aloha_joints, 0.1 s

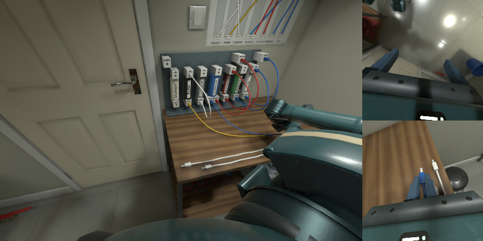R joints 92 115 -108 107 -140 94 114, 158 -712 68, -32 -67 -67, -90 44 -1, 14. L joints 149 89 -123 125 -74 110 -142, 301 378 210, 0 0 -100, 1 100 0, 110. Torso joints 320. Base. Head -34 38. Camera 101 -48 461, 65 -44 -61, -56 -83 0
[2.605, 1.556, -2.155, 2.184, -1.287, 1.922, -2.474, 1.00, 1.612, 2.000, -1.878, 1.865, -2.447, 1.634, 1.994, 0.12, 0.320, 0.000, 0.000, 0.000, -0.591, 0.662]

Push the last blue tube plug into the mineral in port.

[2.606, 1.555, -2.154, 2.183, -1.285, 1.924, -2.473, 1.00, 1.619, 2.045, -1.804, 1.939, -2.485, 1.595, 1.836, 0.00, 0.320, 0.000, 0.000, 0.000, -0.591, 0.662]
